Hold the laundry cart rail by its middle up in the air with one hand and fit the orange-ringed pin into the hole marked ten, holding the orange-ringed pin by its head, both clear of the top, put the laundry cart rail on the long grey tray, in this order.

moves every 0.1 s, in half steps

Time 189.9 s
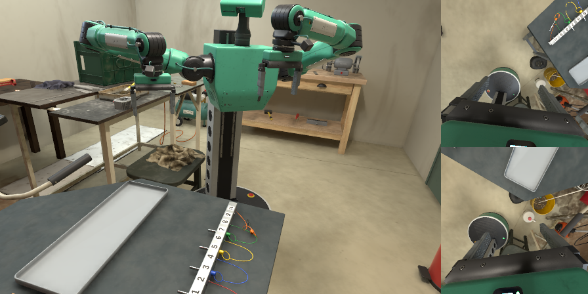C524 R447570474500600500406500467110e379515537 L545548466500600500405500467110e617506526

R501498503 L501498503
hold
R498498499498502499500
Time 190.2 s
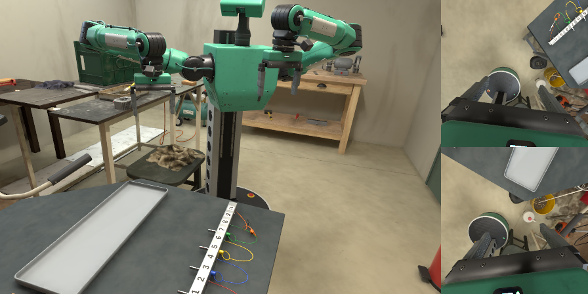C524 R447570474500600500406500467110e379515537 L545548466500600500405500467110e617506526

R494498495499506497500
R489500490497510496500
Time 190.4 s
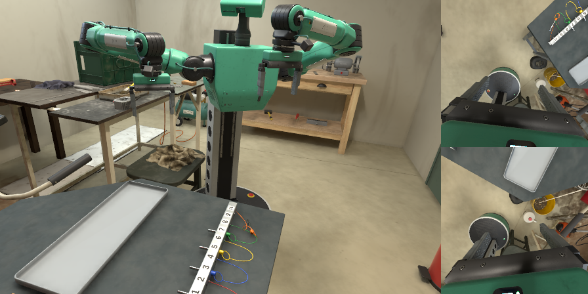C524 R446570473501600500405501469110e379516537 L545548466500600500405500467110e617506526

R486502484496512494500
R483504480497516492500
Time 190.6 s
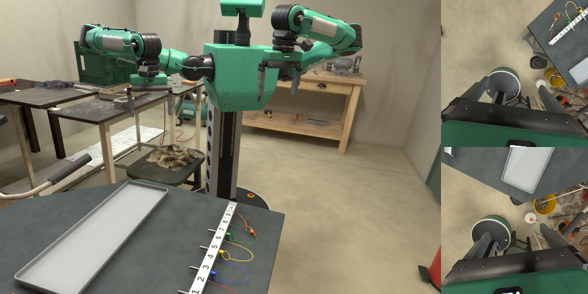C524 R444570471503600498404503473110e378519538 L545548466500600500405500467110e617506526

R479506474497520492500
R477510471496522489500 L503498504
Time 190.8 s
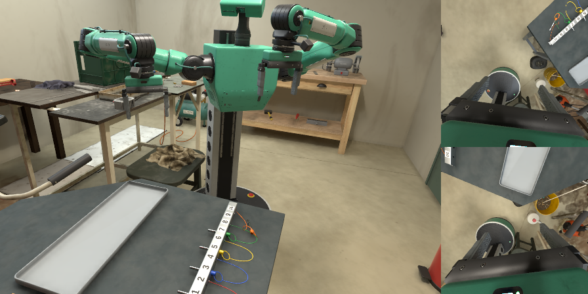C524 R442571467506600497402506480110e377521538 L545548466500600500405500467110e617506526

R477514466495524487500e489550499
R474518463495526487500e492558494
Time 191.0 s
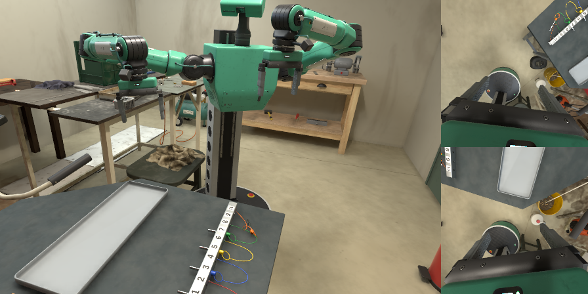C524 R440573463511599495401511489110e375527539 L545548466500600500405500467110e617506526

R474524458497528487500e494562490
R478528454500528487500e498566481
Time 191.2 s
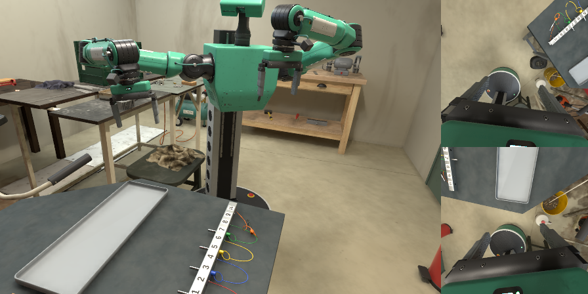C524 R437576458516598493401516500110e375533538 L545548466500600500405500467110e617506526

R484532452501528485500e501566476
R490536448500528487500
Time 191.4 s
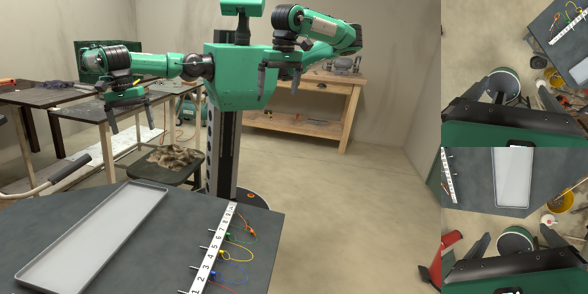C524 R435580452521597492403522511110e375539536 L545548466500600500405500467110e617506526

R499538444500528487500e513574464
R505542440503528486500e519566456
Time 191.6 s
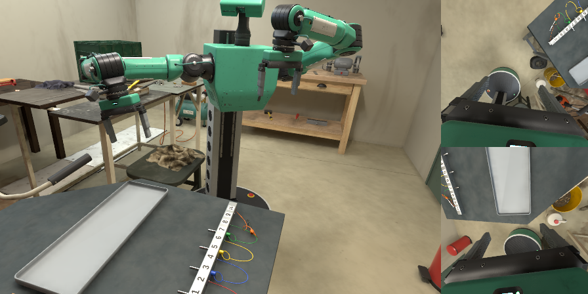C524 R434584446525596490406527521110e376547532 L545548466500600500405500467110e617505526

R516542436503526488500e527562449
R526538433503524490500e535560442
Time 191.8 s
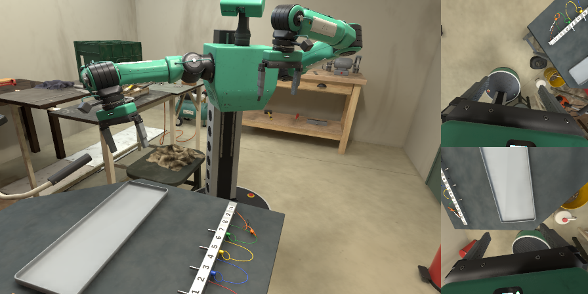C524 R436589438529595489410531531110e379553527 L545548466500600500405500467110e617506526

R536538431504522493500e540546437
R543532430503522495500e547538432
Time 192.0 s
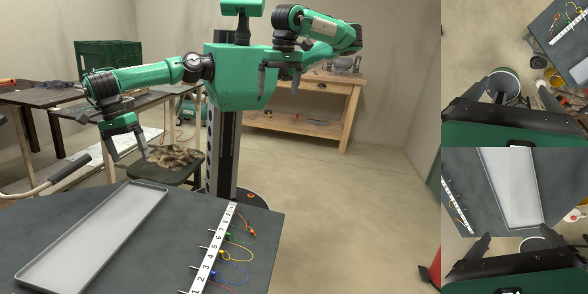C524 R439594430531594488414533539110e383558520 L545548466500600500405500467110e617506526

R551522427502520496500e553530428
R559518429503518499500e559518426
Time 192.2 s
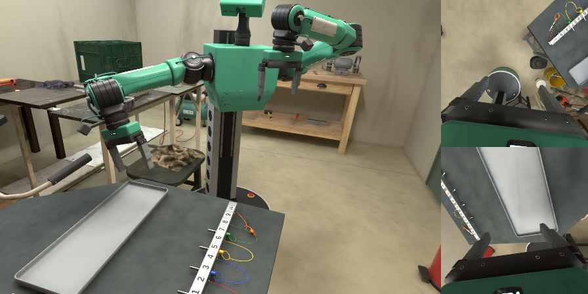C524 R445597422532594487418534546110e389562513 L545548466500600500405500467110e617505526

R567510428501516503500e564506424
R576502426497512505500e568494424
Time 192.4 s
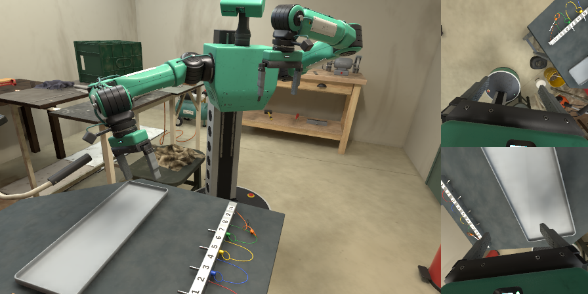C524 R452598414530594487421533552110e396562505 L545548466500600500405500467110e617505526

R593500423492506507500e579488421
R613498424489500508500e591482420
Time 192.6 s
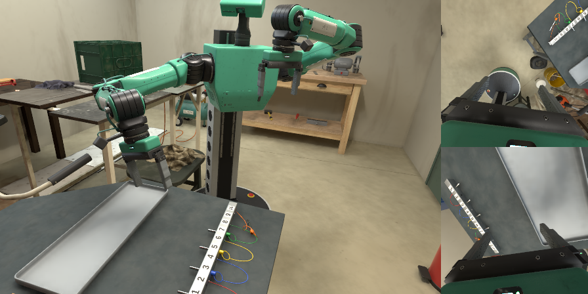C524 R462599405528595484422532553110e404561496 L545548466500600500405500467110e617506526

R624494429486494511500e599476422
R622488437485490513500e598466432
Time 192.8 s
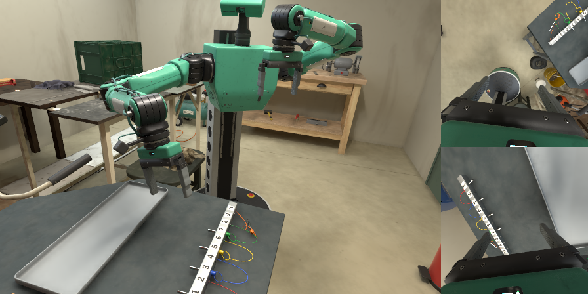C524 R476599397524595480419531550110e415558488 L545548466500600500405500467110e617506526

R610486449486486515500e595460442
R592484463488484519500e590458453
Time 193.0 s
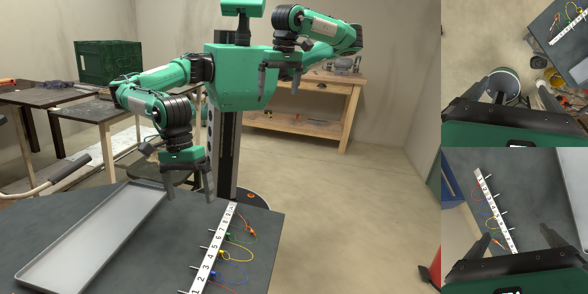C524 R488598391520595477415529545110e425554481 L546548466500600500405500467110e617505526

R570486474494484522500e586454460
R550486484498484521500e575452470
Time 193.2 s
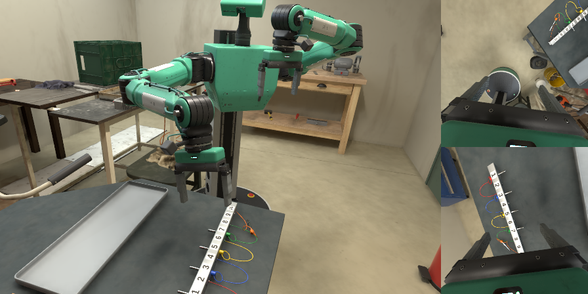C524 R496596388514596476411523539110e434548477 L545548466500600500405500467110e617505526

R534482490501486521500e569456478 Le496504498
R523478489499488520500e562464482
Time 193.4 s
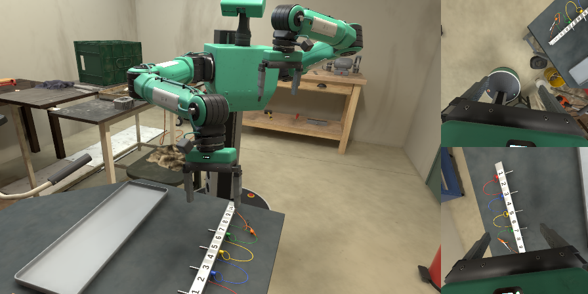C524 R500595386507597477407515534110e441543475 L545548466500600500405500467110e617505526

R518474491498490517500e556464485
R512474493499492515500e553466488
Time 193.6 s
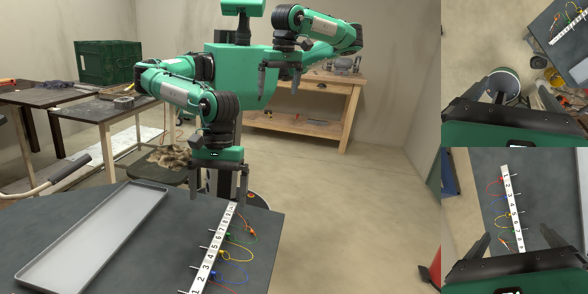C524 R502593385502597477405509530110e446539474 L545548466500600500405500467110e617505526

R510474494497494514500e544472493
R507476495497496512500e537480493
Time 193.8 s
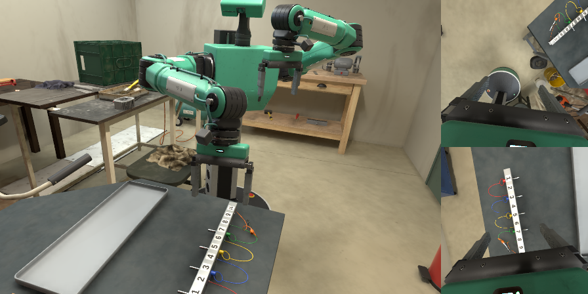C524 R503590384497597476404504528110e450535473 L545548466500600500405500467110e617505526

R504480497498498508500e532488494
R503486499500498504500e524496496
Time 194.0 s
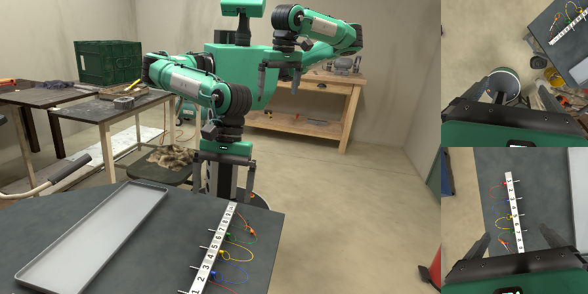C524 R503588383494597475404501527110e453533473 L545548466500600500405500467110e617505526

R502492501e517498497
Re513502497
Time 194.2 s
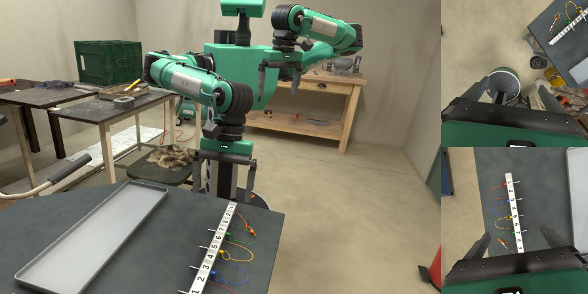C524 R503587383493597475404500526110e453533473 L545548466500600500405500467110e617505526

hold
hold
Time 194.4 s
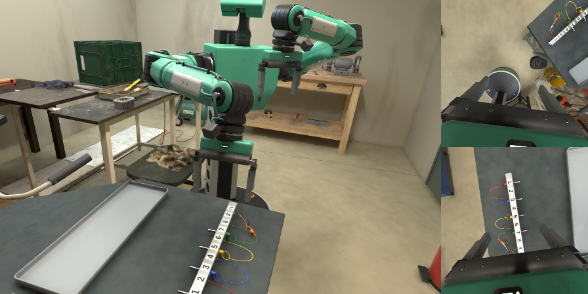C524 R503587383493597475404500526110e453533473 L545548466500600500405500467110e617505526

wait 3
R504494506
R503494508
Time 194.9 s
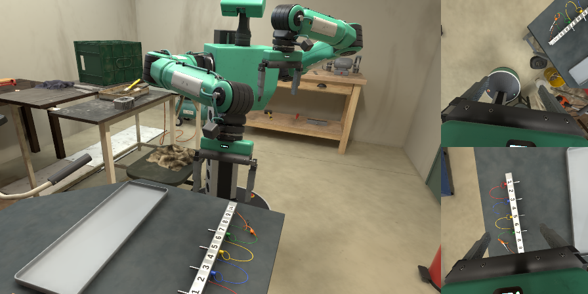C524 R504587383493597475404500526110e453532473 L545548466500600500405500467110e617505526

hold
hold
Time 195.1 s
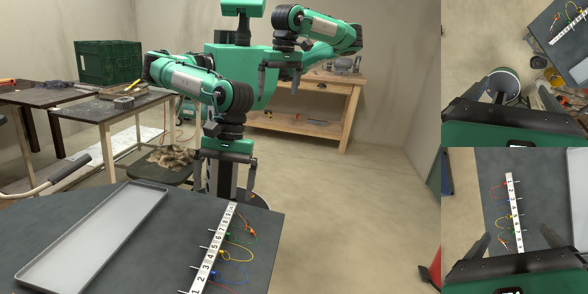C524 R504587383493597475404500526110e453532473 L545548466500600500405500467110e617505526

R499504502500500500460
R500512500499500502460
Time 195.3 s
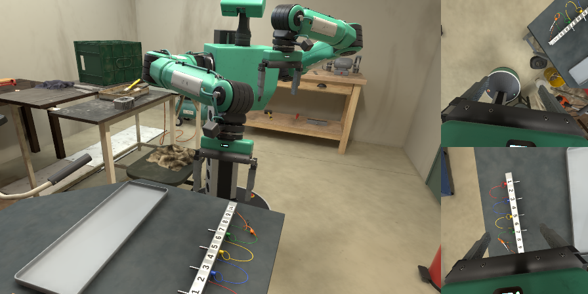C524 R503587383494597475404500526102e453533473 L545548466500600500405500467110e617505526

R498522499499502502460
R496534498500502500464
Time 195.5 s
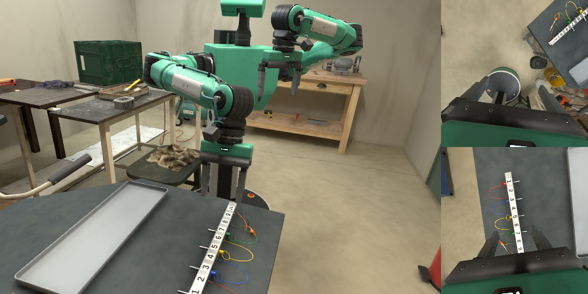C524 R503590383493597475404500527062e453534473 L545548466500600500405500467110e617505526

R496552498
R497564501
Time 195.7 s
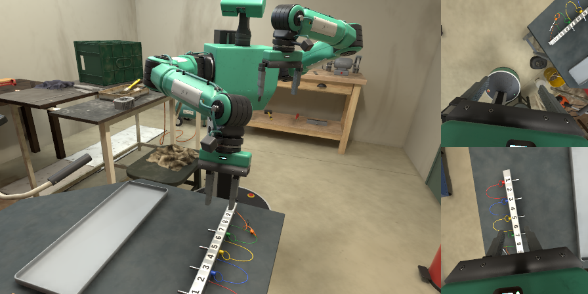C524 R503596382493597475404500527044e454537473 L545548466500600500405500467110e617505526

R499570502
R501570503e514536498
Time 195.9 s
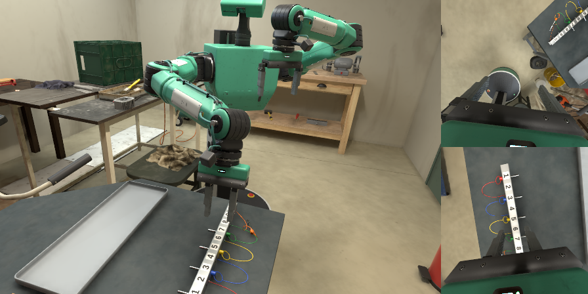C524 R502602382493597475404500527044e454541472 L545548466500600500405500467110e617505526

R502570505e517530497
R502566505e516536499
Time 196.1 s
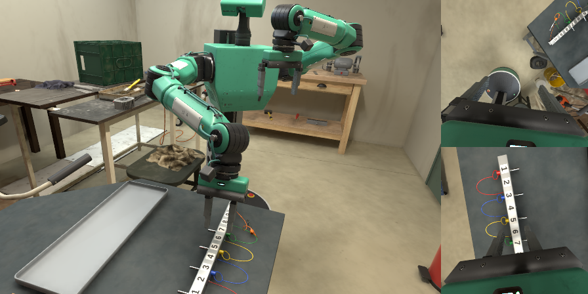C524 R503612382493597475404500527044e455544472 L545548466500600500405500467110e617505526

R501554503e519536498
R499542502
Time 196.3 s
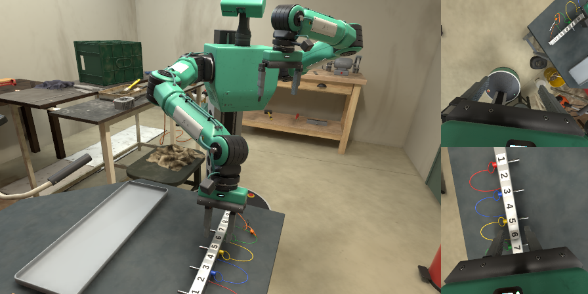C524 R503618382493597476404500527044e456548472 L545548466500600500405500467110e617505526

R501526503
R502516505
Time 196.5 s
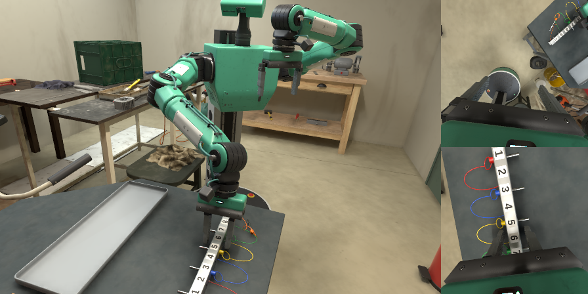C524 R503623382493597476404500527044e456550472 L545548466500600500405500467110e617505526

hold
hold
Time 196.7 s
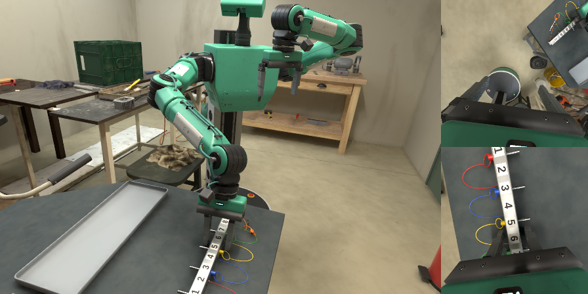C524 R503623382493597475404500527044e456550472 L545548466500600500405500467110e617505526

R501496503498500499460
R501496503498500499460
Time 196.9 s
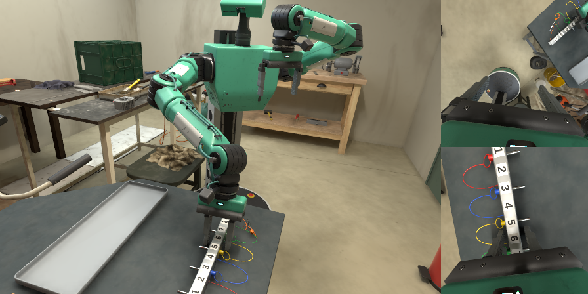C524 R503623382493597475404500527034e456550472 L545548466500600500405500467110e617505526

R500496504499500502466
hold
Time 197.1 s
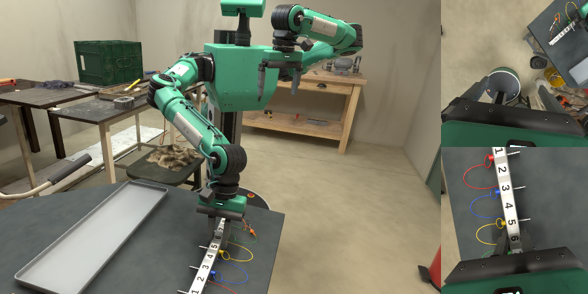C524 R503623382493596475404500527025e456550472 L545548466500600500405500467110e617505526

hold
R501498503
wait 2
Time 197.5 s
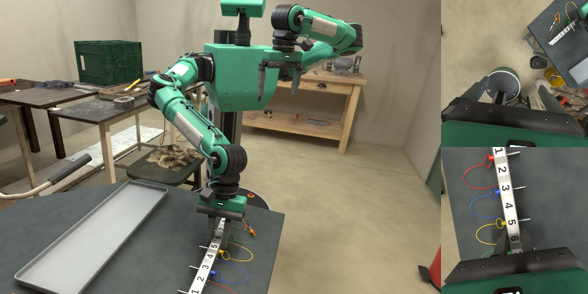C524 R503623382493596475404500527025e456550472 L545548466500600500405500467110e617505526

hold
R501492503 L500504500497500501460
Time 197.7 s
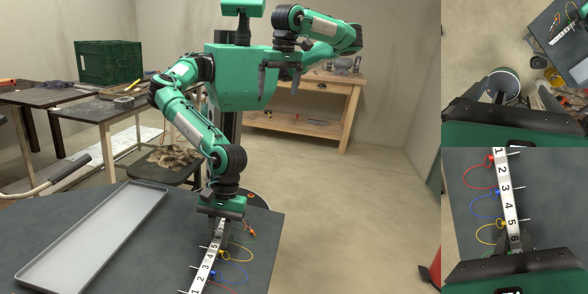C524 R503623382493596475404500527025e456550472 L545548466500600500405500467109e617505526

R501486503 L502510496495500502460
R501474503 L502520492489500504460
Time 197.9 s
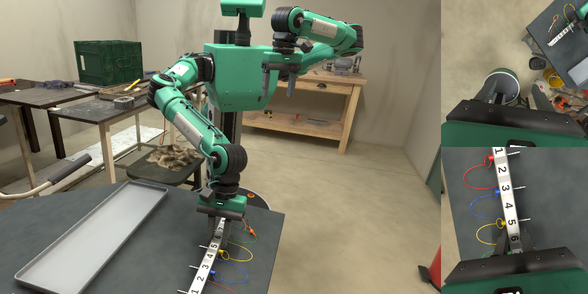C524 R503623382492597475404499527025e456550472 L545550465499600497405498467070e617506526

R501462503 L500532487482500505464
R505450503498498499500 L498544481479500506500
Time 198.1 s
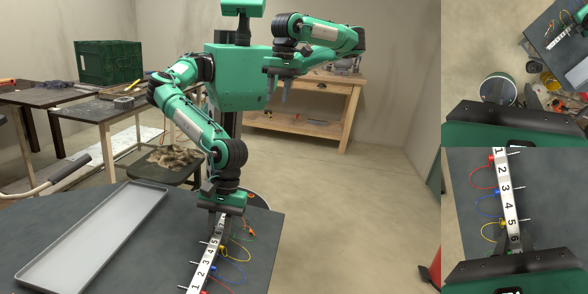C524 R503620382493597475404500527025e456548472 L545553463498600492405495468044e620508526

R508440502500496500500 L498554477477500506500
R519432498500490500500 L498560472477500506500
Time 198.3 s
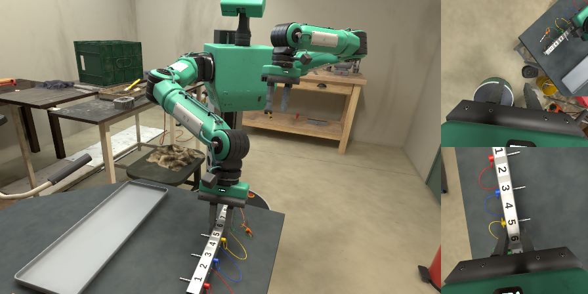C524 R503614382493597475403500526025e455546472 L545559460495598483406490468042e622511526

R529424494498484499500e530470497 L498562472477500506500e510524494
R541420493497480501500e542468496 L499562470476500508500e518534495
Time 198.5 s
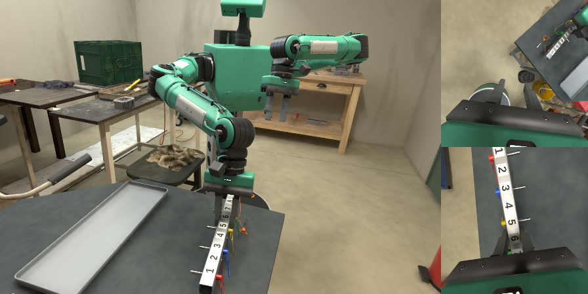C524 R507604380496597475402500518025e457542472 L544568456493596473406484470042e624513525

R548416493497478501500e553472497 L498560472474500507500e521542494
R553418492499478502500e562476497 L498562472475500506500e514542494
